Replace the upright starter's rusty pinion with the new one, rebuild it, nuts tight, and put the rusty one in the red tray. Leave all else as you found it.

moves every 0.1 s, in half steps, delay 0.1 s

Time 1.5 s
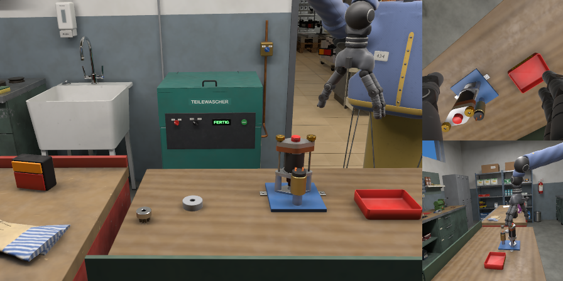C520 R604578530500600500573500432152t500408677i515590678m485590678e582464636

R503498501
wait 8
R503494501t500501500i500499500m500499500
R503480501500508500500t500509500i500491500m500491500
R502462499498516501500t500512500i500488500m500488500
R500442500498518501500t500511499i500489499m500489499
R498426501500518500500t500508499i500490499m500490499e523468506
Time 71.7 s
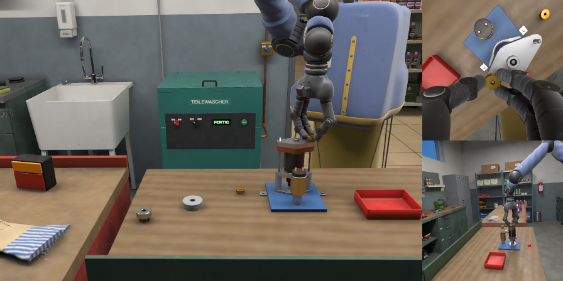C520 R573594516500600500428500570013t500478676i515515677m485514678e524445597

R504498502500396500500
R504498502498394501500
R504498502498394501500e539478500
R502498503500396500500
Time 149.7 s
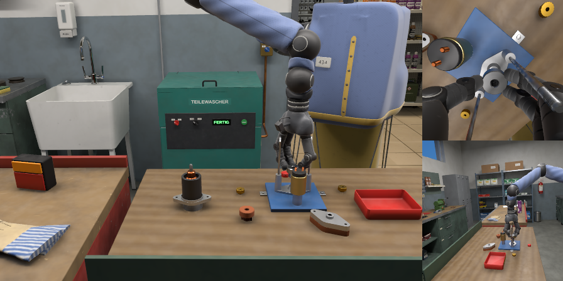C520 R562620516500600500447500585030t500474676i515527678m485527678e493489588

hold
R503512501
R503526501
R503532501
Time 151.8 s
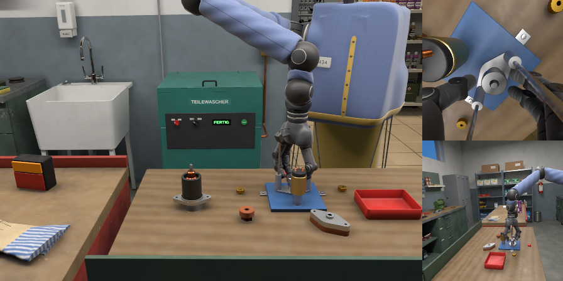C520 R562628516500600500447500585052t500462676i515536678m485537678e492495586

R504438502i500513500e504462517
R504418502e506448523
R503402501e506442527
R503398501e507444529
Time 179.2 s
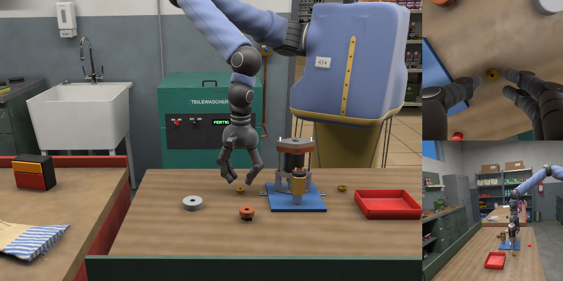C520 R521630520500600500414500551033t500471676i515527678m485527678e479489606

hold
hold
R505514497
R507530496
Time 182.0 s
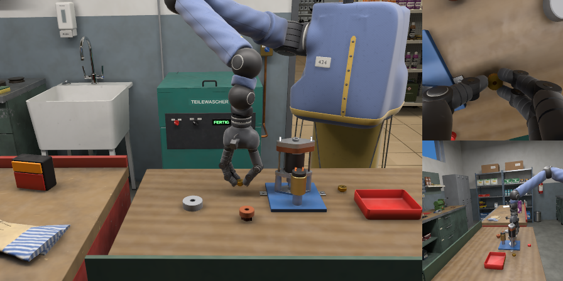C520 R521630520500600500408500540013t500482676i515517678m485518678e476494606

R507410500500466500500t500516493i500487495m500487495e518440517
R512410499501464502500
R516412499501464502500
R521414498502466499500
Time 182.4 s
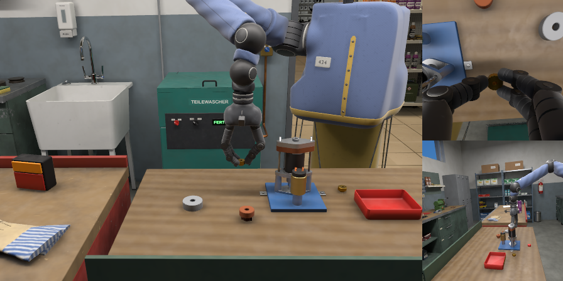C520 R523612520500600499401500516013t500482676i515517678m485518678e480481610

R528416498502466499500
R535418498500466500500
R545424496501464502500
R557430495501464502500e540452492
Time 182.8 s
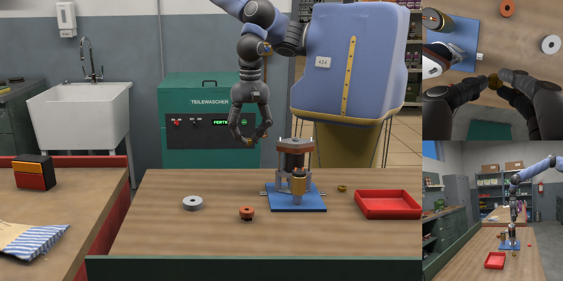C520 R528595519500600499400500491013t500482676i515517678m485518678e484470613

R570444494501466502500e542458484
R575458493500466500500e538468481
R573480494502466499500e533482473
R569500495502464499500e529494468
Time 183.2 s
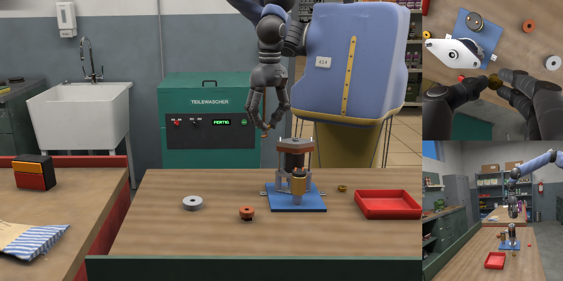C520 R542585518499600500406499466013t500482676i515517678m485518678e493460611

R550516495502466499500e519504471
R529522497500468500500e508508480
R513516501500480500500e501508490
R504504502499492498500e496506498
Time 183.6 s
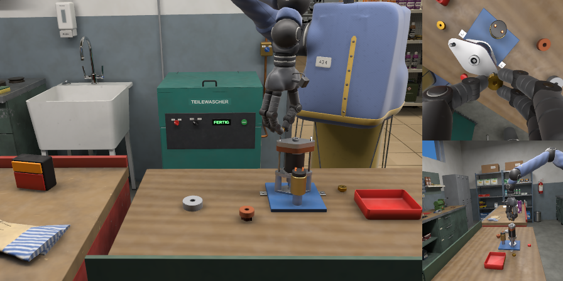C520 R551588517499600500417500445013t500482676i515517678m485518678e499459606

hold
R503496501
hold
R504504499
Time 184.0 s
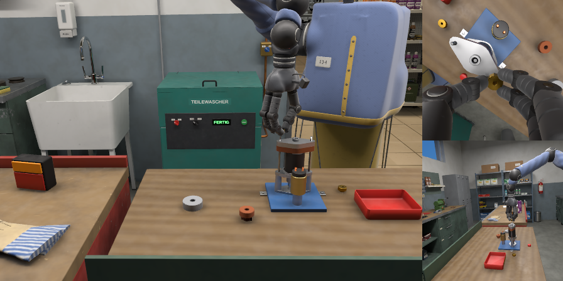C520 R551589518500600500417500443013t500482676i515517678m485518678e498459606

R504510499
R504512499
R503512501
R503512501
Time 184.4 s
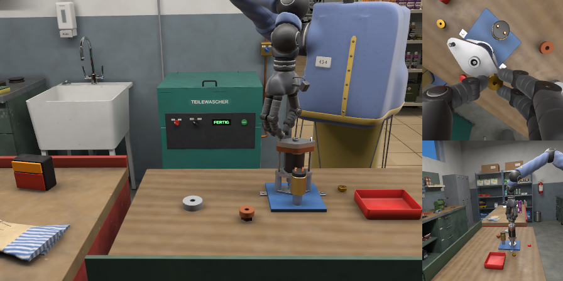C520 R551591517500600500417500444013t500482676i515517678m485518678e498461605

R503512501
hold
R504500499
hold
hold
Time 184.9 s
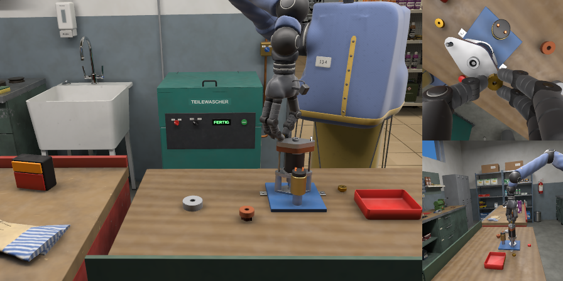C520 R551593517500600500417500444012t500482676i515517677m485518678e498462604

R504500499500516500500t500521490i500484493m500483493
R504500499500534500500t500522490i500483493m500482493
R504500499500562500500
R504500499500588500500
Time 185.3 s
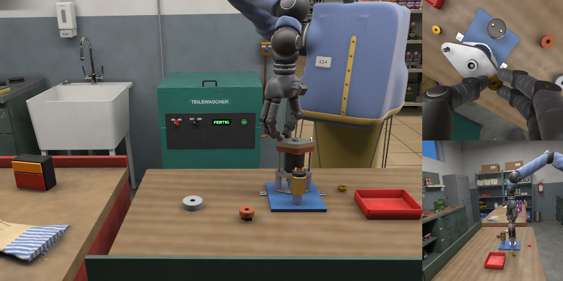C520 R551593517500600500409500458012t500482676i515516677m485517677e497463603

R503500498500602500500e483530492
R503500498500604500500
R503500498500604500500
R503500498500604500500
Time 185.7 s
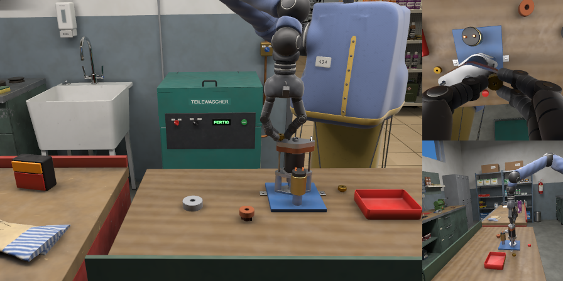C520 R551593517500600500402500519012t500482676i515516677m485517677e494468602

R502500499499604498500e482530498
R502498499499604498500
R502498499500604500500
R502500499500604500500
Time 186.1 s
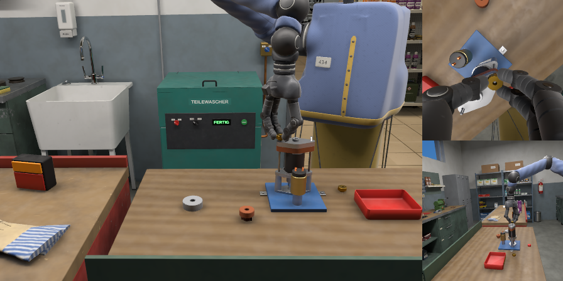C520 R550593516500600500447500585012t500482676i515516677m485517677e490474602

R503498501500604500500e485528496
R501498502500604500500
R501498502500606500500
R503498501500604500500e484528498
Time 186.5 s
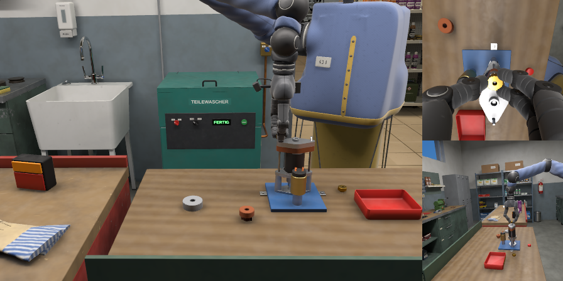C520 R550593516500600500519500598012t500482676i515516677m485517677e487479601

R504498502499604498500
R504498502500602500500e487524499
R504498502500600500500
R504498502500598500500e492518498
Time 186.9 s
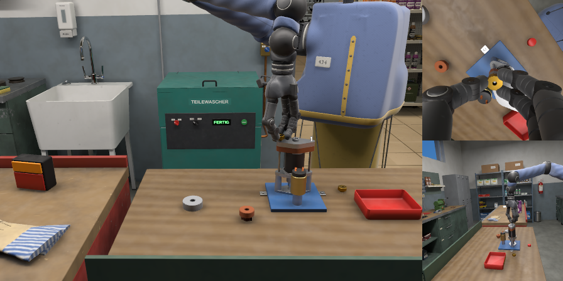C520 R549593517500600500580500559012t500482676i515516677m485517677e485484601

R504498502500596500500e503488505
R504498502500592500500e505486504
R506498501500592500500
R504498502500596500500e490520499
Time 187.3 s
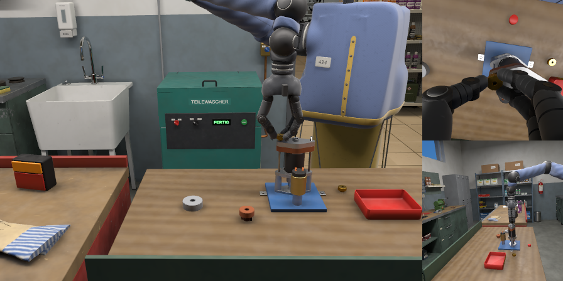C520 R549593517500600500600500496012t500482676i515516677m485517677e485484601

R506498501500598500500e494512499
R506498501500594500500e504488502
R506498501500592500500e502490503
R506498501500594500500
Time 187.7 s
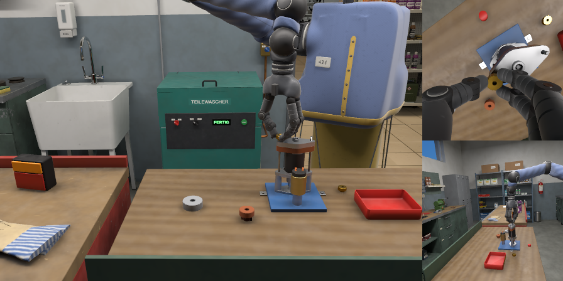C520 R550593518500600500574500433012t500482676i515516677m485517677e484484601

R506498501500596500500e490520499
R506498501499594498500
R507498500500594500500e504490502
R507498500500580500500e508482502
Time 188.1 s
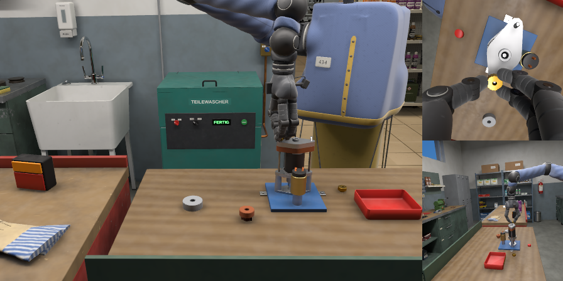C520 R550593518500600500516500401012t500482676i515516677m485517677e483486601

R506498498500548500500
R504498499
hold
hold
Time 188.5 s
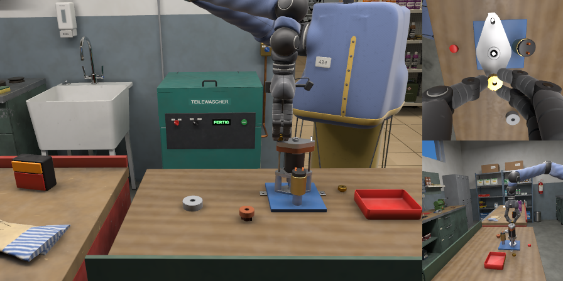C520 R550593518500600500486500401012t500482676i515516677m485517677e485484601

R504496499t500515494i500489496m500488496e506490501
R503494498500496500500t500504499i500497499m500497499e509480503
R502492496500492500500t500499500i500501500m500501500e513476501
R502488496500484500500t500498500i500503500m500502500e512474504
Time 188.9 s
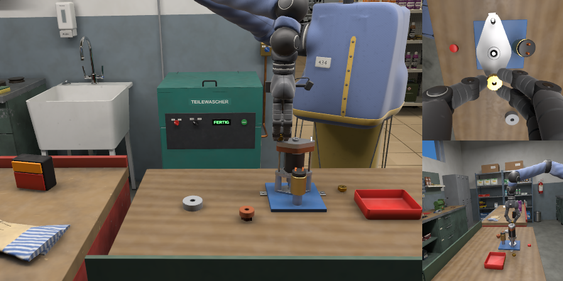C520 R550593518500600500488500401014t500481677i515516678m485517678e486481601

R502490496500452500500t500498499i500504500m500504500e512474504
R503492498498418501500t500497499i500506500m500506500e512476504
R503496501498400501500t500495499i500506500m500506500e511480502
R503498501500398500500
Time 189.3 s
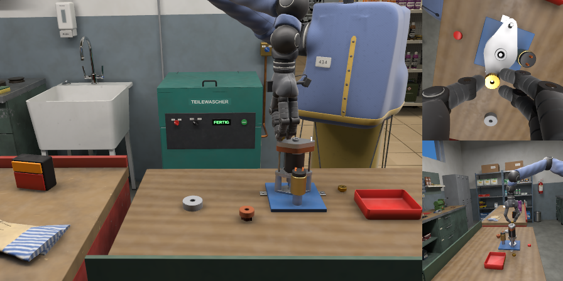C520 R550592517500600500528500404023t500476677i515521678m485522678e489475602

R503498501500396500500t500497500e514478503
R503498501500398500500t500499500
R503496501498400501500
R503498501499404503500t500501500
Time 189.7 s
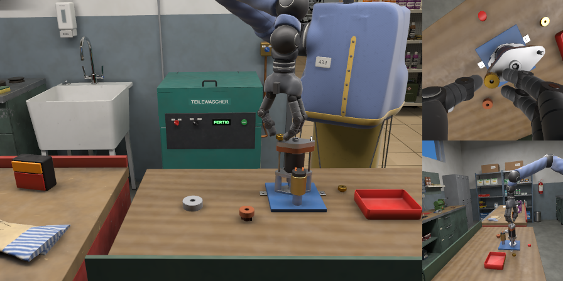C520 R550592517500600500586500449029t500473676i515524678m485525678e492470603

R503498501501408502500
R503498501500404500500
R504498502500400500500
R504498502500398500500
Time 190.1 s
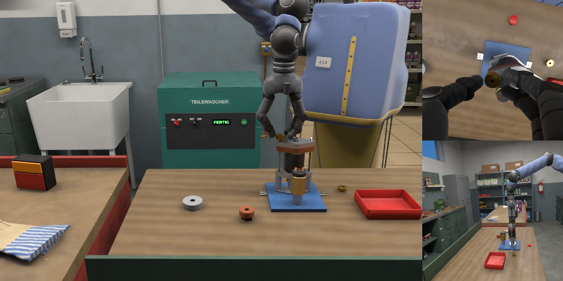C520 R550592517500600500599500515029t500474676i515524678m485525678e494467603

R504498502500398500500e520476501
R503496501498398501500
R503496501498398501500
R503498501500396500500e522474500
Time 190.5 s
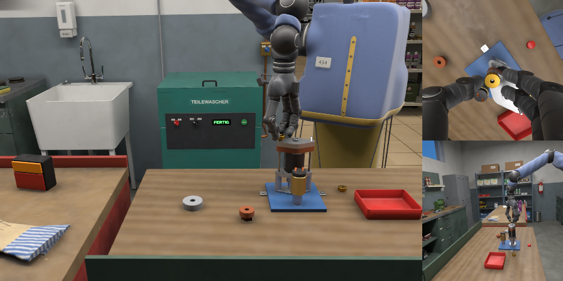C520 R550592517500600500563500578029t500474676i515524678m485525678e498462604

R503498501501398502500
R504496499498398501500
R503496501500398500500e523476502
R501498502500398500500
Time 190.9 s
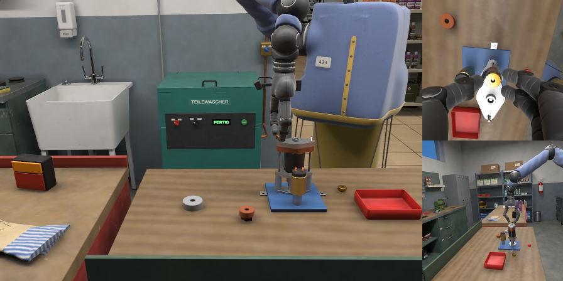C520 R550592517500600500493500600029t500474676i515524678m485525678e503456605

R503498501500398500500
R503498501500398500500e529474500
R503496501498398501500
R506496501498396501500
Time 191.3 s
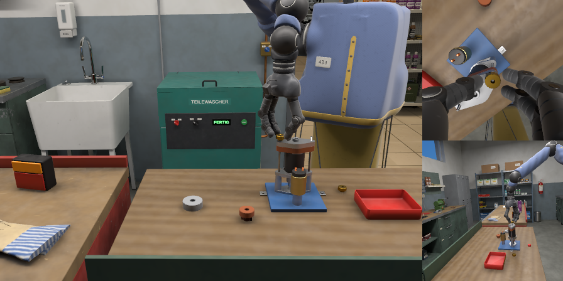C520 R550592517500600500434500576029t500474676i515524678m485525678e509450605

R504498502500396500500e531476499
R503498501500398500500
R503498501500398500500
R503496501500396500500e537476497
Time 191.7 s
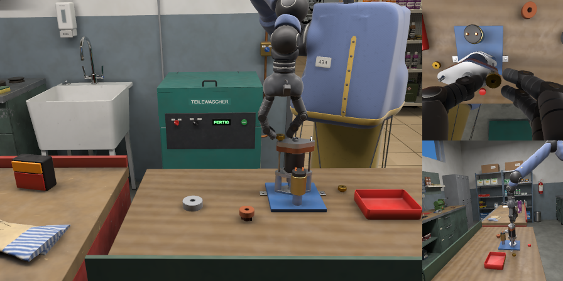C520 R550592517500600500400500502029t500474676i515525678m485525678e516444605

R503496501500406500500
R503498501500444500500
R501498502500480500500
hold
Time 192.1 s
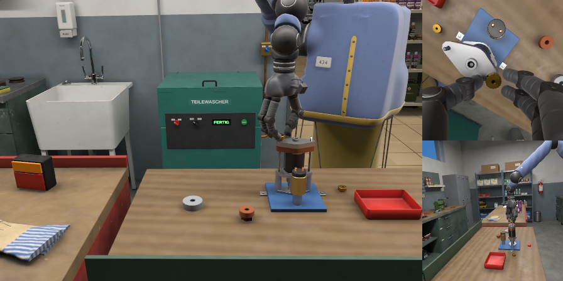C520 R550592517500600500413500451029t500474676i515525678m485525678e523439605

R503498501
Rt500504500i500496500m500496500
R506504501500502500500e488512493
R504508502500504500500m500496500e480520492
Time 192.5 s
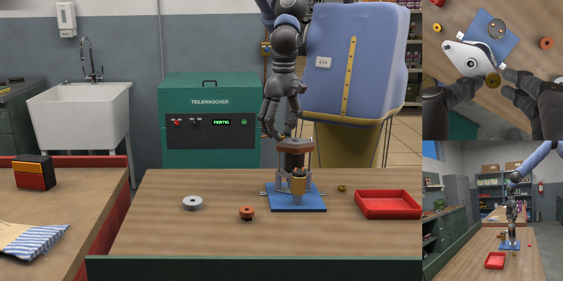C520 R550592517500600500413500450025t500475676i515523678m485524678e523439605

R503506501500504500500t500504500i500496500m500495500e481518493
R502500499498504501500e489510495
R503496501498504501500t500499500i500496500m500496500
Rt500499500i500496500m500495500
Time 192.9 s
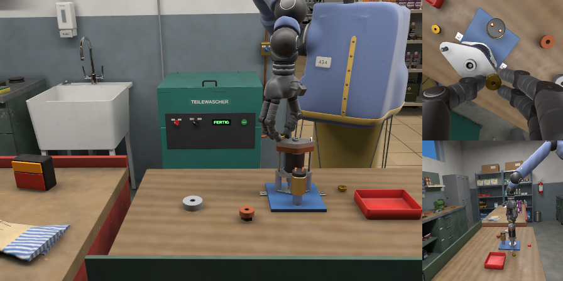C520 R550593517500600500412500453018t500478677i515519678m485519678e520441605

R503498501500504500500
R503498501501506502500t500505499m500497499
R503498501500518500500t500514495i500492497m500491496
R504498499500536500500t500522491i500486494m500485493
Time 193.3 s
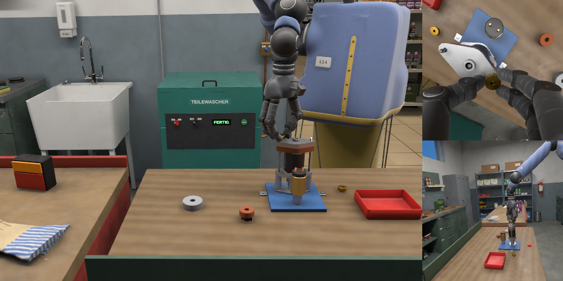C520 R550593517500600500410500456016t500478676i515517678m485516678e520441605

R503498501500568500500t500523490i500484493m500483493
R503498501500592500500t500523490i500484493m500482493
R503496501500602500500e464530497
R501496502500604500500
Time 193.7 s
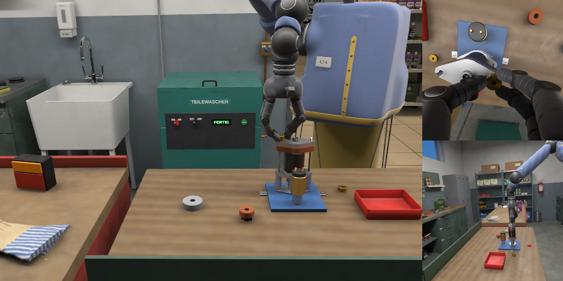C520 R550593517500600500400500498012t500480676i515515677m485515677e514445605

R503496501500602500500m500483493
R503496501500602500500e469532497
R501496502500602500500
R504496502500602500500
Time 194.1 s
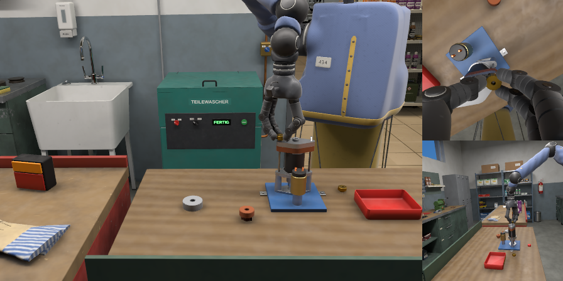C520 R550593517500600500431500573012t500480676i515515677m485515678e508451605

R504496502500602500500e471532496
R504496502500602500500
R504496502500600500500e475530495
R504496502500602500500
